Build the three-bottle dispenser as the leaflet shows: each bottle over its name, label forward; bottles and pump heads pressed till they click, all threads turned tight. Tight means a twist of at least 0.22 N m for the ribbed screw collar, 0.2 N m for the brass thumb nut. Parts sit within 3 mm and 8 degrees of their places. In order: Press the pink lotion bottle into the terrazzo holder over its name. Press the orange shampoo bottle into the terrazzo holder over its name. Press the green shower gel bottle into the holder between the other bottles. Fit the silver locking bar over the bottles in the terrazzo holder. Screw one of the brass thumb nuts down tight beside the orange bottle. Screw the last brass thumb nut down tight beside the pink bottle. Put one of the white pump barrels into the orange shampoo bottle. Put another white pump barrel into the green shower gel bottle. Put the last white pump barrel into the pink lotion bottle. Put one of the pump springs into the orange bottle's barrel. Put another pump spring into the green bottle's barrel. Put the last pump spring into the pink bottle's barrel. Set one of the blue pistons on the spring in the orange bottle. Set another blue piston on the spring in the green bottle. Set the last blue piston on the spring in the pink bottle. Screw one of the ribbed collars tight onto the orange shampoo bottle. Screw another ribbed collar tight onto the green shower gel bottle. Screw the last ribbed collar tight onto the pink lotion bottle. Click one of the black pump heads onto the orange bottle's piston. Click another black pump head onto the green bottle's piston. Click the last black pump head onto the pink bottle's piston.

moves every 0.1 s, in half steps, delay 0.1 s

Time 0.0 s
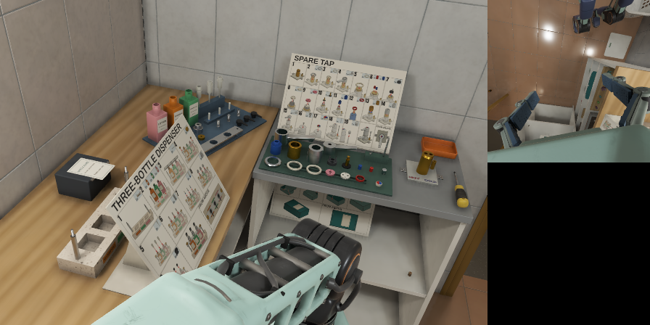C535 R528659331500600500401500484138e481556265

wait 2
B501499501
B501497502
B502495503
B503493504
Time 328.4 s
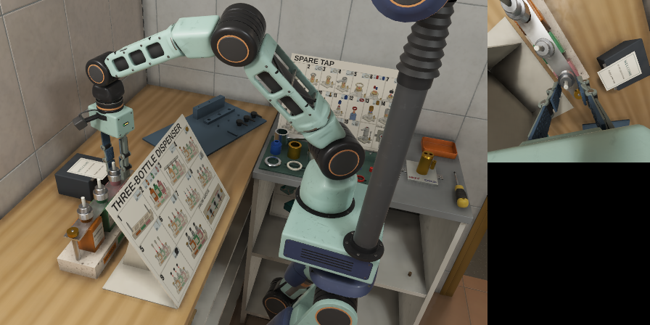C535 R430680491501600500416501554039e504574459

R480500483
R476500473501500502500
R478500474
R491498478
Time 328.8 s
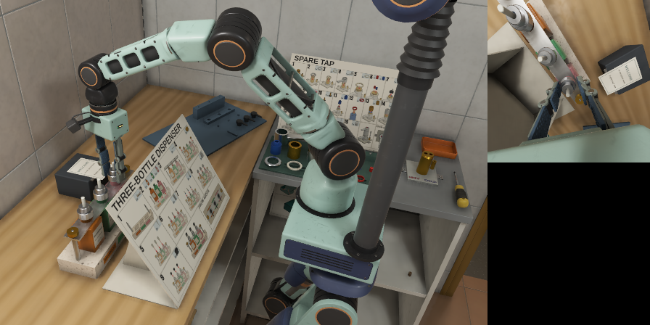C535 R428680487502600500416502554039e502576458

R505498487
R517500504
R519500518
R523500527
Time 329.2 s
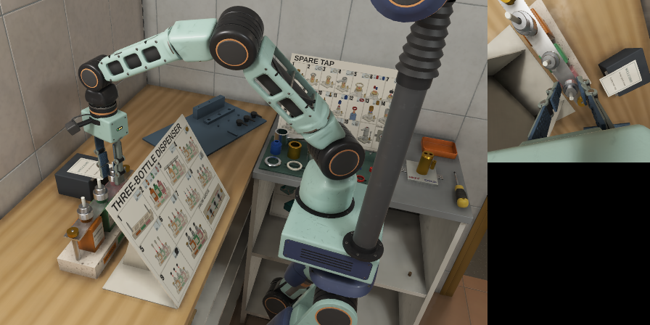C535 R428680486500600500416500554039e504575457

R520500526
R508500523
R493502514
R483502496
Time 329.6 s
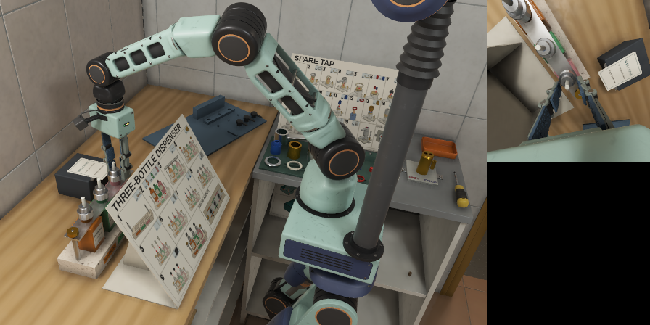C535 R431680491501600500416500554039e505574459

R479502481
R476500473
R477500473
R491500480
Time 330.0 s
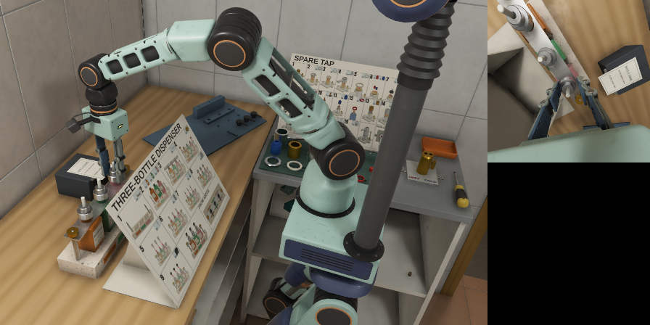C535 R428680487502600500416502554040e502576458

R505500487
R517500504
R519500518
R522500526
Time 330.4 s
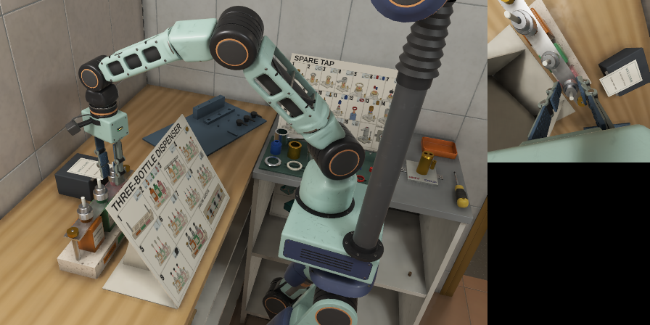C535 R429680486500600500416500554039e504574458

R522500526
R513500521
R502500510
R495502504
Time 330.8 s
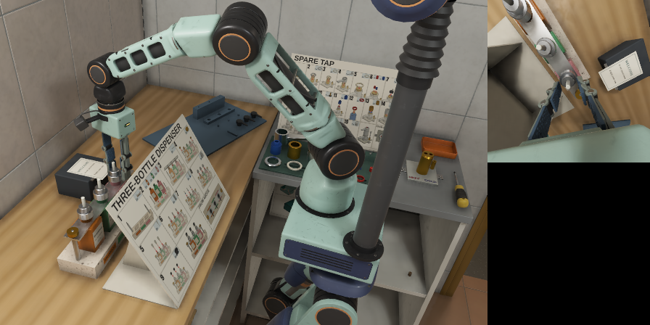C535 R431680490500600500416500554039e505574459

hold
R500500500
hold
hold
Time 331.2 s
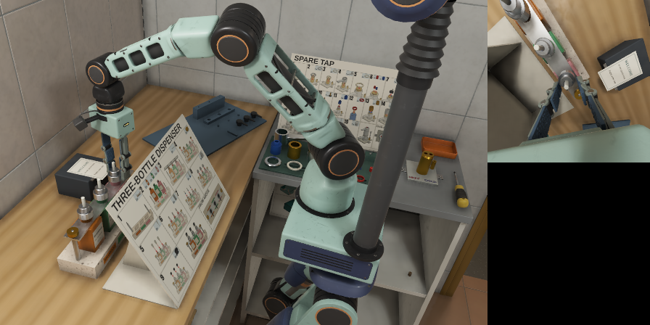C535 R431680491501600500416501554039e504574460

hold
R496498502
R492498501
R488500492
R482500479
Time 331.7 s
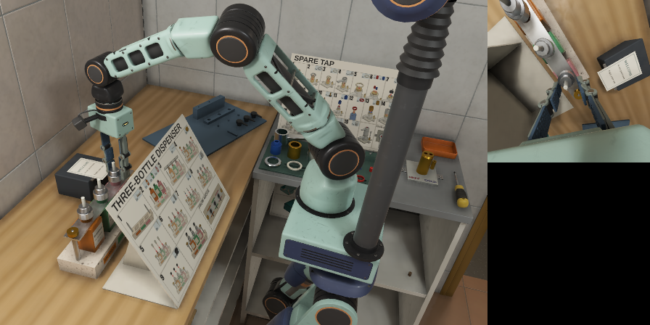C535 R430680490501600500416501554039e504575459

R477500473
R479500472
R495500478
R509500485
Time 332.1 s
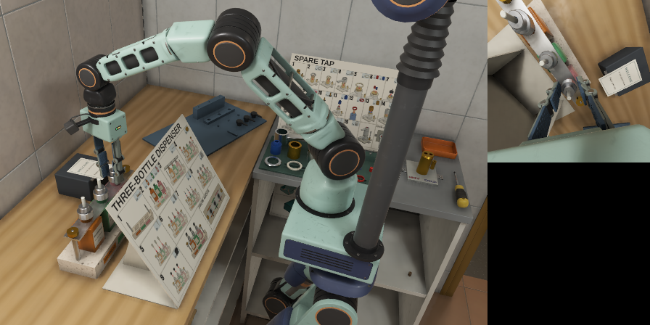C535 R427680485502600500416501554039e502576458

R519498503
R520498517
R524498527
R524500525e506494504
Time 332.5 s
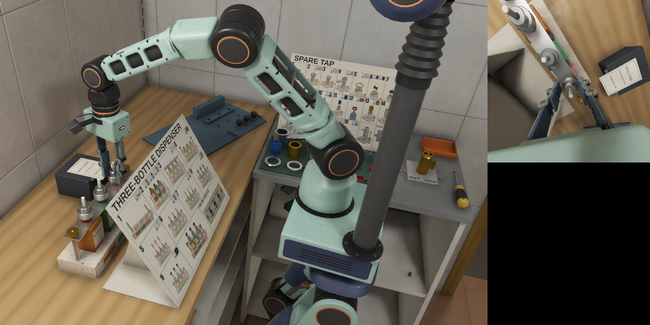C535 R429680487500600500416500554040e505574458

R509500520e496504502
R494500511
R484500498
R481500482
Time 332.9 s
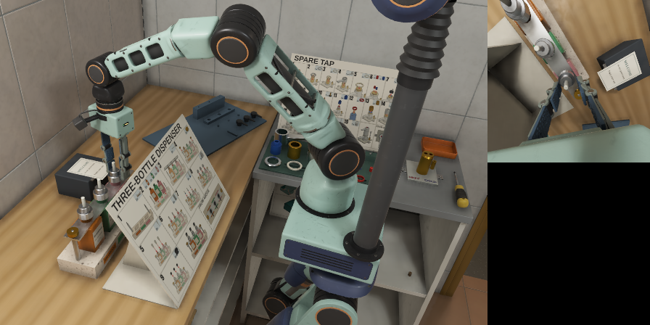C535 R430680490501600500416501554039e504575459

R477500473
R479500472
R492500477
R509500485
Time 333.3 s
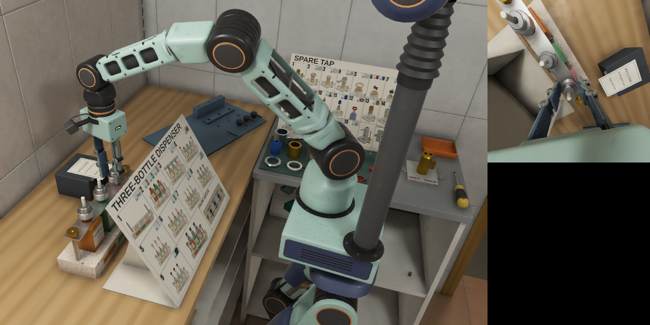C535 R427680485501600500416501554039e502577457

R519500503
R523498518
R526498526
R524500525
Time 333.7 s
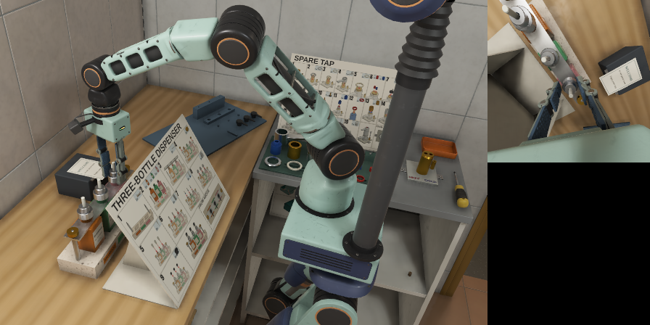C535 R429680487500600500416500554040e505574457

R514500518
R505500513501500497504
R497502499
R492504491
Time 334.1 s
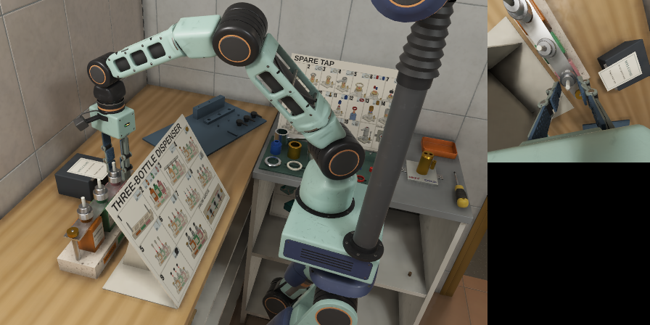C535 R431680490500600500416500554044e505574458

R490504487499500498500
R493502488499500498479
R497500493
hold
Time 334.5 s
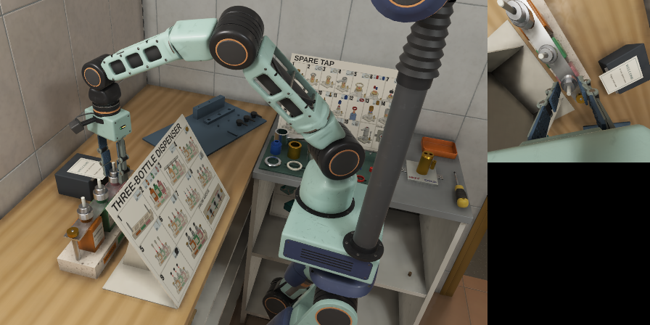C535 R429680488501600500416500554035e504575458

hold
hold
hold
R502500499500506500500
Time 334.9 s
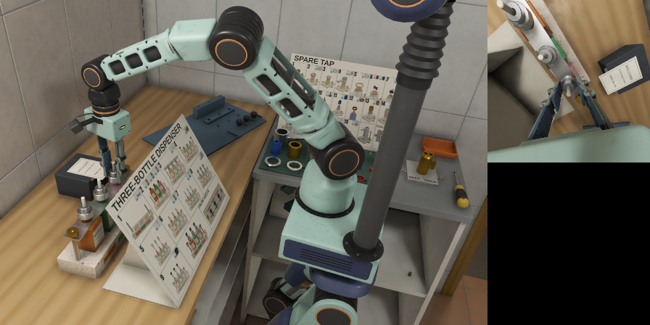C535 R429680488501600500416501554034e504575458

R502500499500534500500
R502500499500566500500
R501500497500580500500
R502500499500584500500
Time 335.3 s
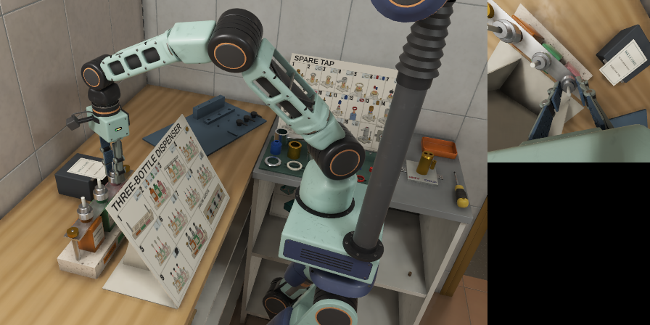C535 R429680487501600500442500582036e503576455

R502500499500584500500
R502500499500580500500
R502500499500550500500
R500500500500522500500
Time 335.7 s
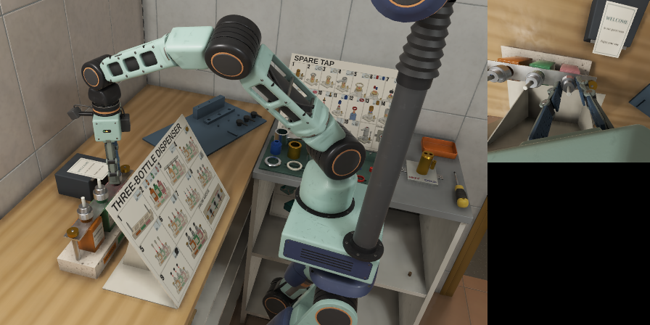C535 R429680487501600500486500599035e502578452

hold
hold
R500500500500504500511
hold
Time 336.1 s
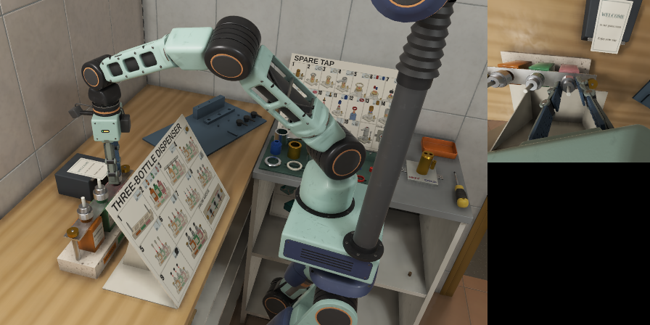C535 R429680487501600500490500600035e502578451

hold
hold
hold
hold
R500486500
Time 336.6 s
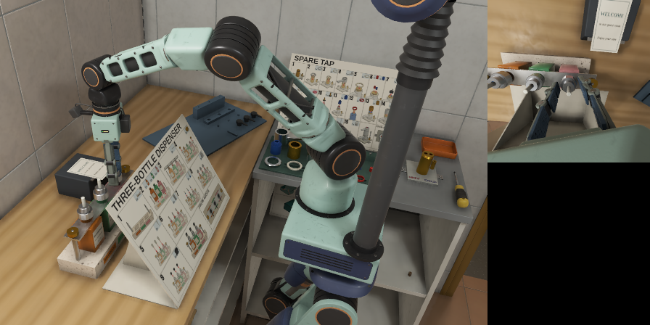C535 R429680487501600500492500600046e502578451

R500468500
R502442506500498500500
R504424516500494500500
R509426537500488500500
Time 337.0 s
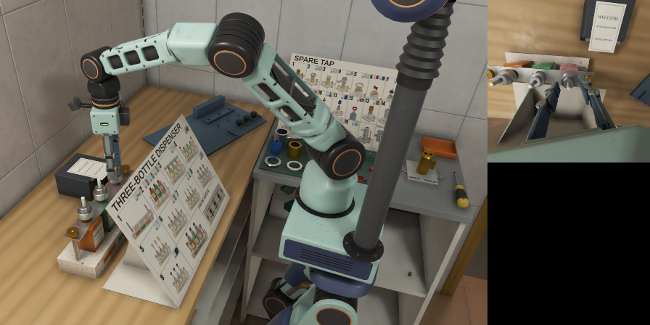C535 R429673488501600500491500600046e504576451

R515444561500480500500
R522476586500470500500
R528508606500462500500
R537526612499456498500
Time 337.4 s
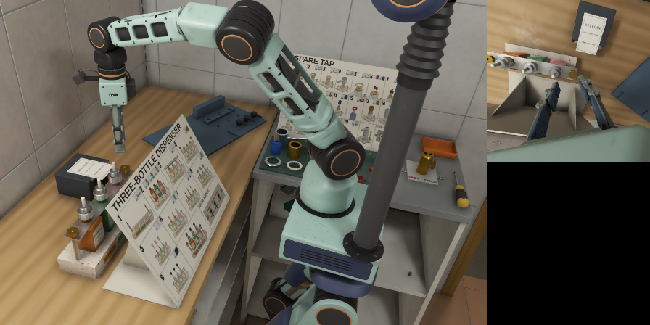C535 R433662503500600500473500596046e507572461

R546530613499452498497
R553530610500448500497
R557530608501444502500
R561530607501442502500
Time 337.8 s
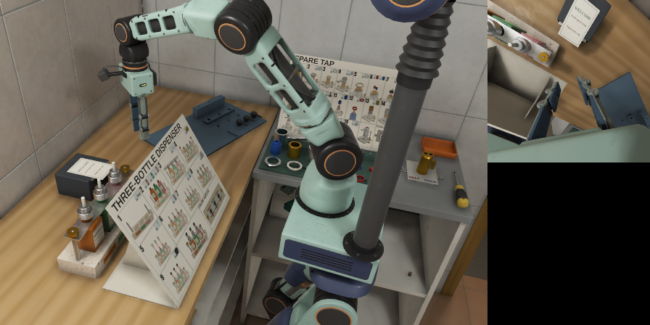C535 R444669528501600499439501579043e507572475

R564530603500442500500
R564528603502442499500e507508558
R566530604502440499496e508510560
R565530603500440500500e510512565
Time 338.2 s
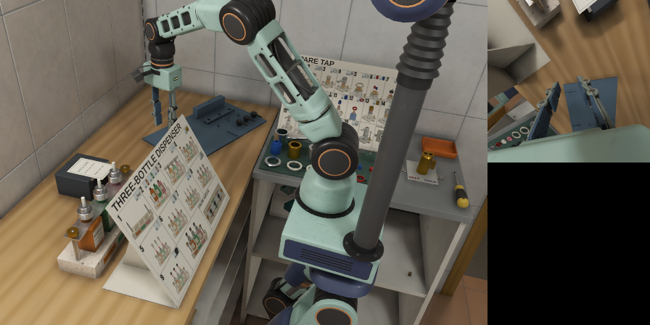C535 R456674548501600500414501551043e509573485

R566530604500440500500
R565528603500440500500
R565528603501440502497
R566530604501440502500
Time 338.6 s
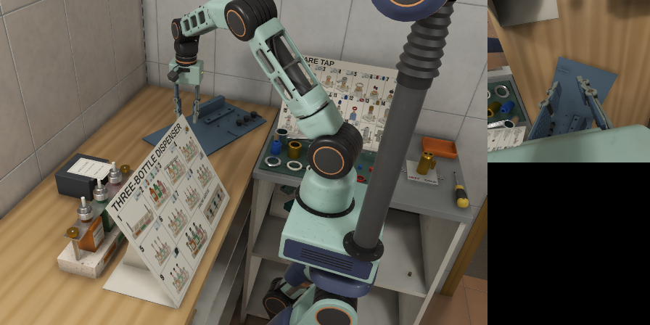C535 R471681570501600499400501507039e511577501

R567530602502442499500
R569530601502442499500
R571530600501442502500
R574532597501444502500
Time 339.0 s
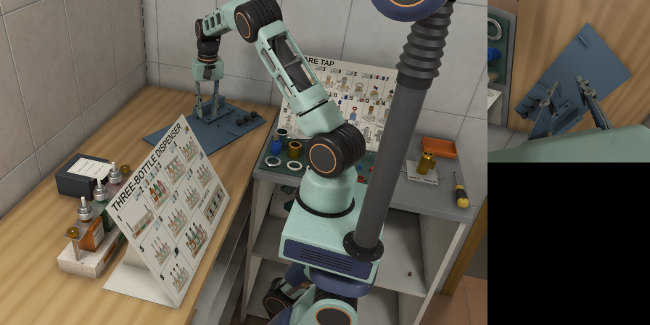C535 R487688596501600499409500458036e519587523

R574532592503450501497
R576530581503456501500
R572528567503464501500
R561528550502472499500
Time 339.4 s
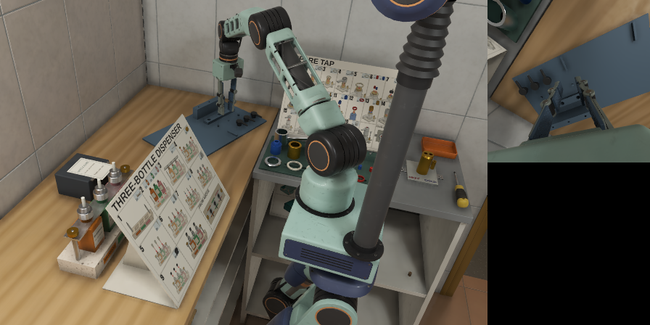C535 R502694613500600499428500431033e526595534

R548528536502482499500
R528528521502490499500
R515526509
R504520505500498500500
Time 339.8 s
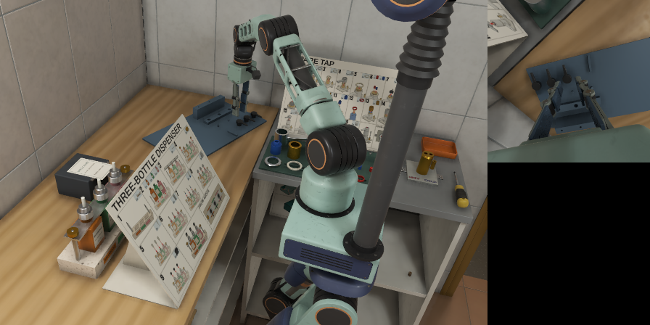C535 R513701621501600499439500420033e532602541

R503512501
R500506500
hold
R500500500
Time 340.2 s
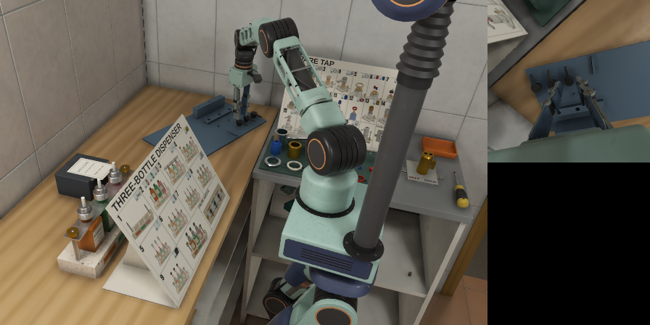C535 R513704621501600499440500420033e532603542

hold
hold
hold
R500512500
R498522501
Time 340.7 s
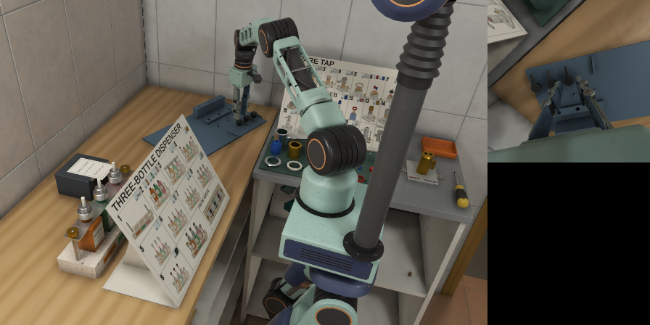C535 R513704621501600499440500420033e532603542

R498530501
R501528502503500501500
R501520502
R500510500
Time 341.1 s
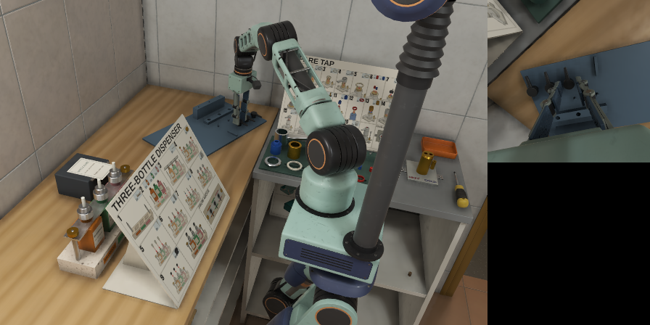C535 R513710622500600500440500420033e532605543

hold
R500502500
hold
R500500500500500500484
hold
